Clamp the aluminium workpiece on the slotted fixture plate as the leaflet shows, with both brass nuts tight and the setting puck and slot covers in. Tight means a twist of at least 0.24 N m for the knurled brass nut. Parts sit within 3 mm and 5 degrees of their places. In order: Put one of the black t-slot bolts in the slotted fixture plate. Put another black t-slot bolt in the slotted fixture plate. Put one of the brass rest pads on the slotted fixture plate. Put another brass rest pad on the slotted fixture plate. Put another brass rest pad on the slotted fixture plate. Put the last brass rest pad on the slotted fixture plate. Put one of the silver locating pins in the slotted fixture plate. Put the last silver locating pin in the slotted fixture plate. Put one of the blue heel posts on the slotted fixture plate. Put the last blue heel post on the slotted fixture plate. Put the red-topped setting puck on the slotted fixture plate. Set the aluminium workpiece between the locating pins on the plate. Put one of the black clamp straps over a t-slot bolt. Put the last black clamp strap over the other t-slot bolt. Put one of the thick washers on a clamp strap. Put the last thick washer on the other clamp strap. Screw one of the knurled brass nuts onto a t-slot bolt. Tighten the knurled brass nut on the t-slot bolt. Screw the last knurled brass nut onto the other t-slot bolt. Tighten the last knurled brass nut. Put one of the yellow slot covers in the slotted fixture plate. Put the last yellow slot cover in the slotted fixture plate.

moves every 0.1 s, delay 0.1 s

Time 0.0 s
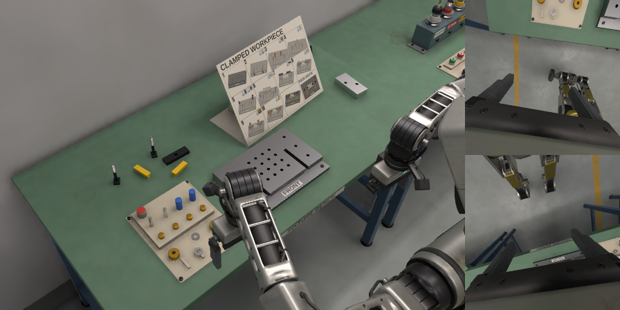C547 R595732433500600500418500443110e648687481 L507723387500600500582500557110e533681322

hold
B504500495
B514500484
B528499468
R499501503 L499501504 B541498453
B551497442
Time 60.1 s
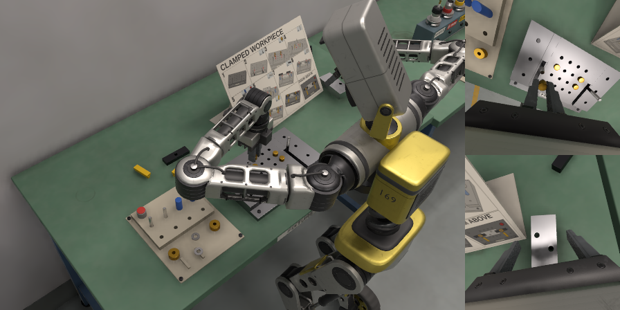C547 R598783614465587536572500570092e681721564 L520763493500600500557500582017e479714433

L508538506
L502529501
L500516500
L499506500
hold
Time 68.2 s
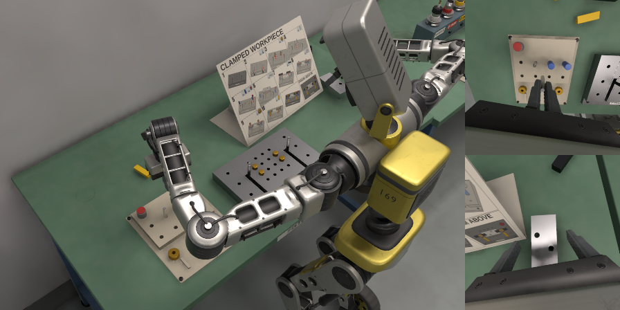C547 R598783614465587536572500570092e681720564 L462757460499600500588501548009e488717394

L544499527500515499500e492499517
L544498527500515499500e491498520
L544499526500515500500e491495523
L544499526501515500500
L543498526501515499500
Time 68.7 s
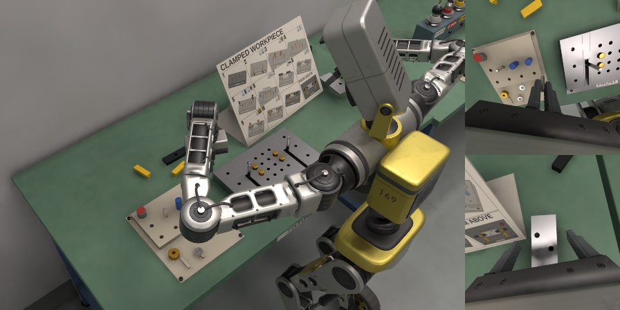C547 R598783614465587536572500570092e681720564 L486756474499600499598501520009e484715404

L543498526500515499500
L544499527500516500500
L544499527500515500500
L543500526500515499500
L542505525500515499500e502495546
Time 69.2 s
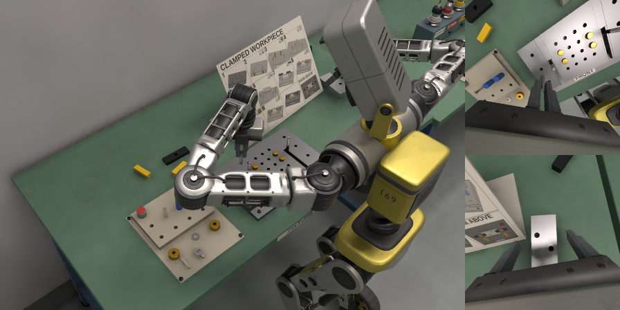C547 R598783614465587536572500570092e681721564 L511755489499600500600501491009e479713426

L540514524500514499500
L531527519500510500500
L521537513501507500500
L511536506501504499500
L504528502
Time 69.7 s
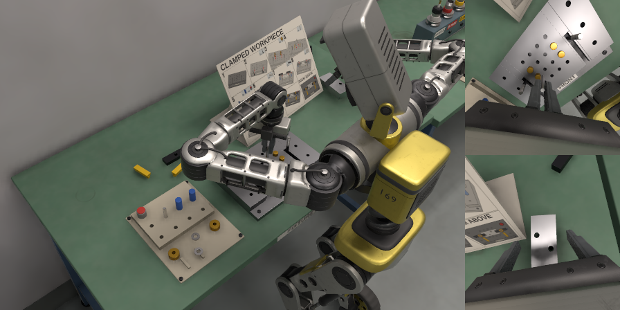C547 R598783614465587536572500570092e681720564 L529766501500600500595500469009e481716447

L500516500
L499506500
hold
hold
L500500500
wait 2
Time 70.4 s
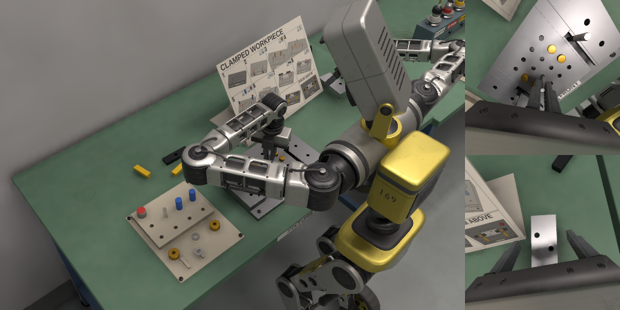C547 R598783614465587536572500570092e681720564 L530774501500600500595500468009e481721448

L500501500
L500504499
L500505499
L500505499
L500505500
L500505500
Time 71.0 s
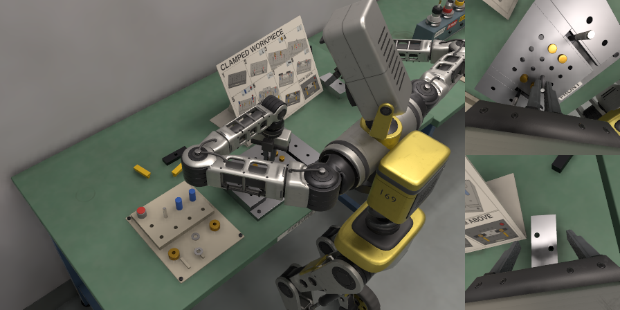C547 R598783614465587536572500570092e681720564 L530777501500600500595500468009e481722448

L500505500
L500506500
L500506500
L500505500
L500505500
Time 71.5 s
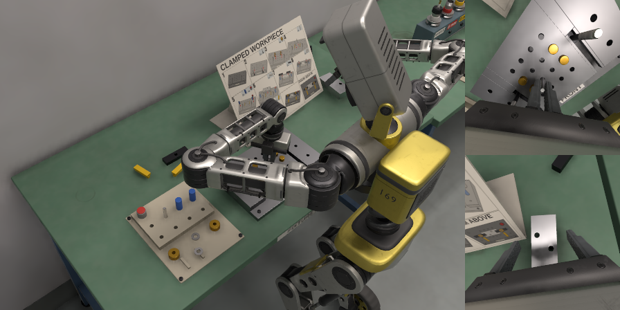C547 R598783614465587536572500570092e681720564 L530780501500600500595500468009e481723448

L500505500
L500504500
hold
hold
L500501500500500500513
hold
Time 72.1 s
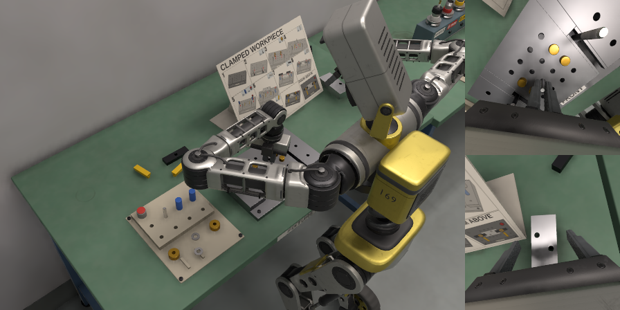C547 R598783614465587536572500570092e681720564 L530781501500600500595500468009e481724448

hold
hold
L500495500
L500486499
L494474496e498482494
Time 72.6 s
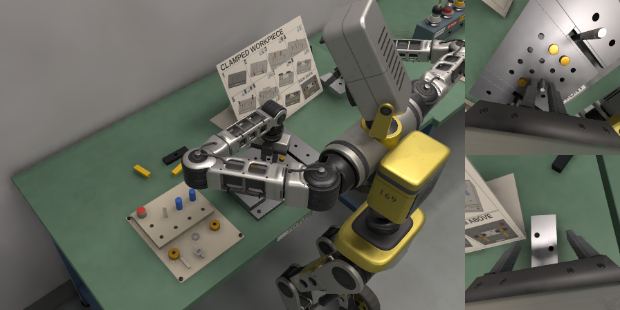C547 R598783614465587536572500570092e681720564 L530779501500600500595500468022e481723447

L484464492
L473466485
L463478478
L456490475
L454496474
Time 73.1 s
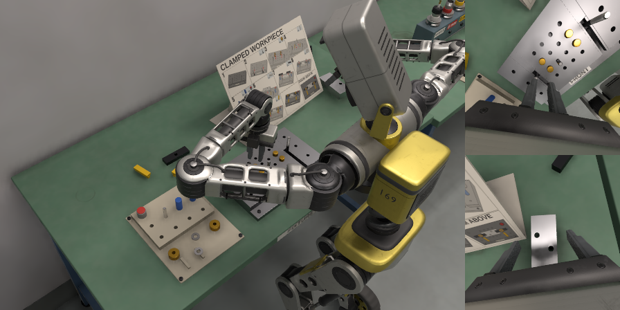C547 R598783614465587536571500570092e681721564 L517765493500600500595500468022e479716434

L453499474500500501503
L453501474
L453501474
L453500474
L454500474
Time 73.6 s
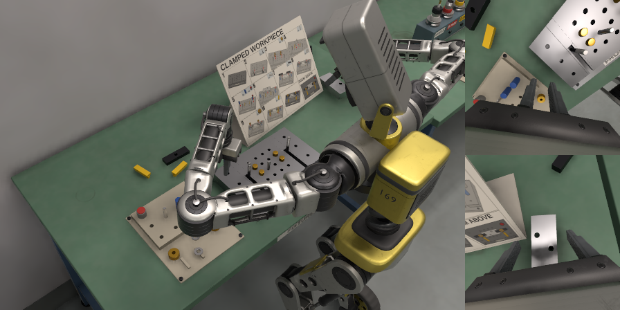C547 R598783614465587536571500570092e681721564 L491765478500600501595500468025e482718409

L454500473
L453500473e509498480
L453501474e508498485
L455505475e506500490
L457513476e504502493
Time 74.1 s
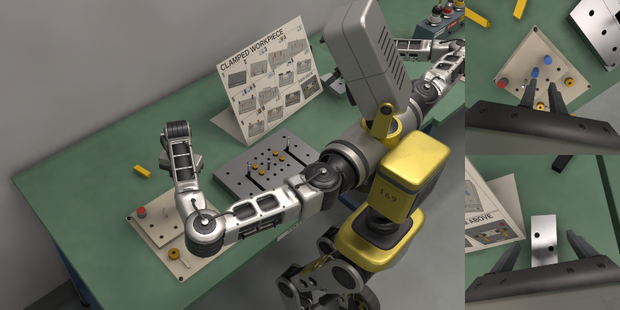C547 R598783614465587536572500570092e681720564 L465765463500600501595500468025e487718396

L466519481
L481525489
L493522497
L499511500
L500503501
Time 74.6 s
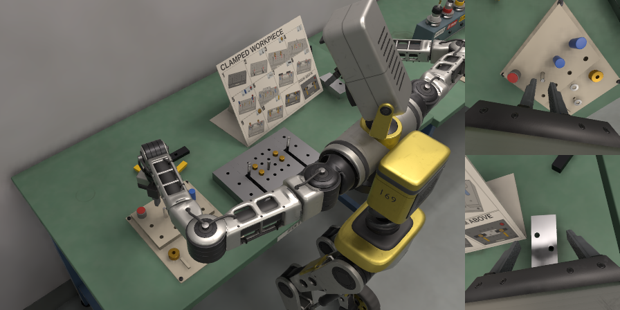C547 R598783614465587536572500570092e681720564 L453776456500600500595500468025e488720393

hold
hold
hold
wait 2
L500506500
L500513500
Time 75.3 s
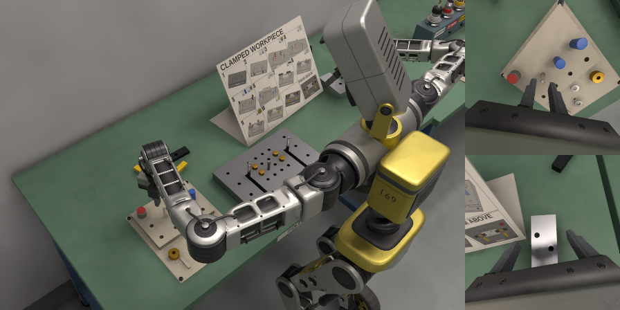C547 R598783614465587536572500570092e681720564 L453776457500600500595501468025e488720393

L501518500
L501518500500500500494
L500511501
L500504500
L500501500
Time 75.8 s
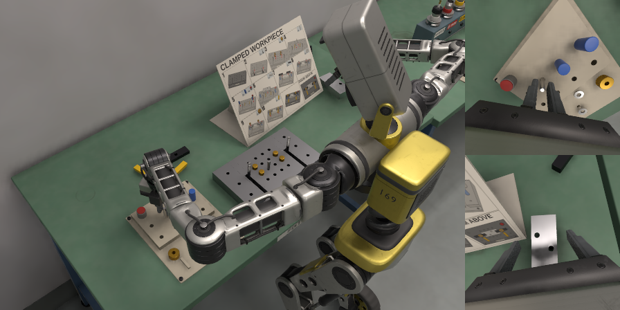C547 R598783614465587536572500570092e681720564 L453784457500600500595500468019e488722394

hold
L500500500500500500481
hold
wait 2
L500498500
L500490500
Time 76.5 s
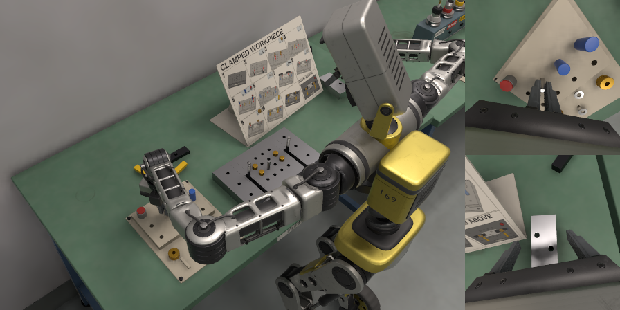C547 R598783614465587536572500570092e681720564 L453784457500600500595501468009e488722394

L500479500
L501465501
L505454504
L515455510
L526463518
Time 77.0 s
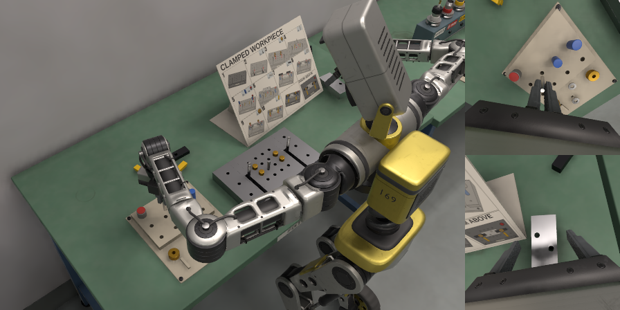C547 R598783614465587536572500570092e681720564 L454769457499600501595501468009e488719393

L536479525e494493513
L542494529e493495517
L544502530e492498519
L544505531500500499500e491499523
L545507531e491497527
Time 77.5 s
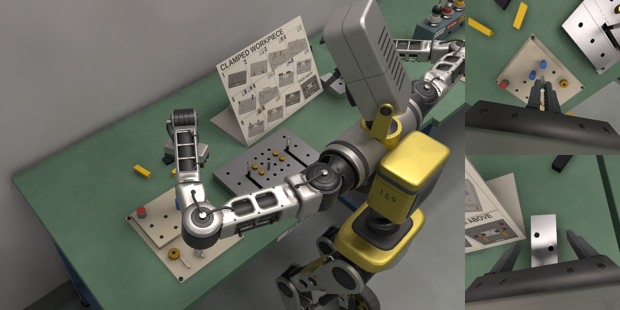C547 R598783614465587536572500570092e681721564 L473759471499600500595501468009e485717401

L545507531e491498532
L544505531
L544506531
L544507531
L544506531
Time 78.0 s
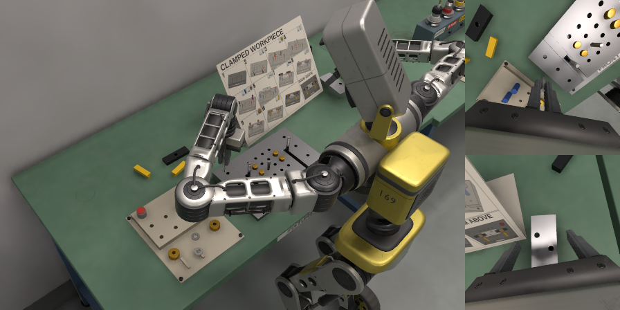C547 R598783614465587536572500570092e681722564 L498763488500600500595500468009e480716419

L544506531
L544507530
L543509530
L541512528
L529518520
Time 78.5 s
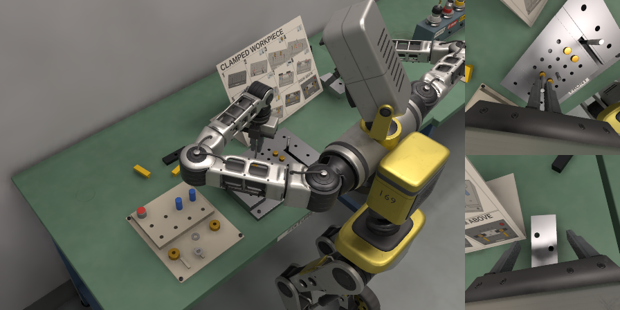C547 R598783614465587536572500570092e681721564 L522767506500600500595500468009e481717447

L516521511e506507518
L506514504
L501506501
hold
hold
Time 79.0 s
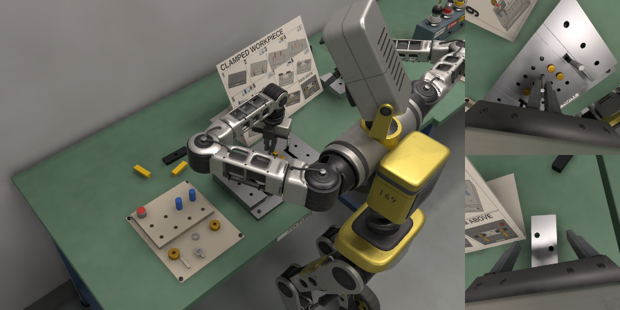C547 R598783614465587536572500570092e681721564 L531775512500600500595500468009e484720457

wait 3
L500501500
L500503500
L501504500
L501505500
L500506500
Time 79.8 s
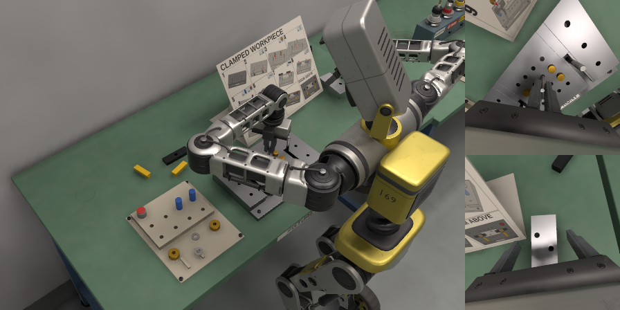C547 R598783614465587536572500570092e681721564 L531776512500600500595500468009e484720457

L500505500
L500505500
L500505500
L500505500
L500505500
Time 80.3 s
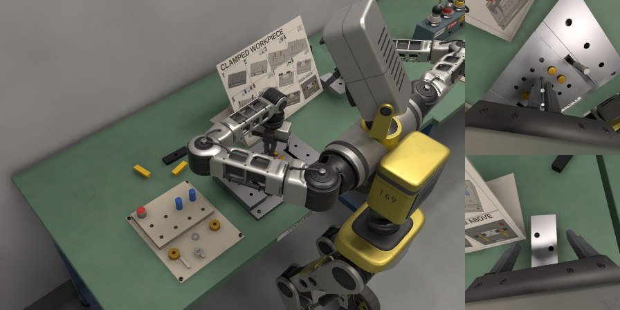C547 R598783614465587536572500570092e681721564 L531779512500600500595500468009e484722457

L500505500
L500506500
L500505500
hold
hold
